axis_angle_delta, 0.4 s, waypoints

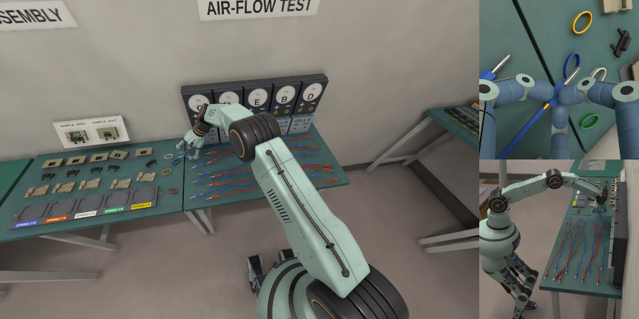R 574 378 62, -12 59 -79, 78 55 29, 9, tips 0 -15 133, 7 4 130, -12 8 133. Base. Head -10 54. Camera 46 197 693, 58 -10 -81, -17 -98 0

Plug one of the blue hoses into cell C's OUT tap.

position: -6.5 -3.1 6.2; rotation: -0.48 0.29 -0.83 11.4; gripper: 0.0; thumb: 0.0 0.8 -0.5; index: -0.3 -0.2 -0.1; middle: 1.0 -0.9 -0.8
base: 0.0 0.0 0.0
head: -0.1 -0.1
